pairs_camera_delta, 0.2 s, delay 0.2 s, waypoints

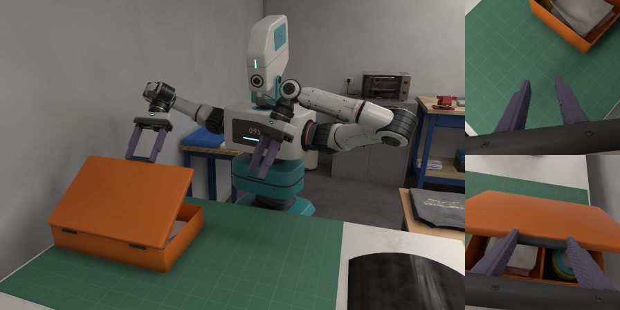R -302 9 1108, -23 89 -39, -94 -10 32, 80. L 73 50 1015, -39 92 9, -50 -29 81, 40. Base. Camera 629, -1 -94 -34

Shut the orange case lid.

R: position x=+10 y=+29 z=+32 rotation rx=-1.0 ry=+0.0 rz=+0.4 grip=-3 | L: position x=+0 y=+0 z=-1 rotation rx=-0.3 ry=+0.4 rz=+0.1 | base forward=+0 left=+0 turn_left=+0.0
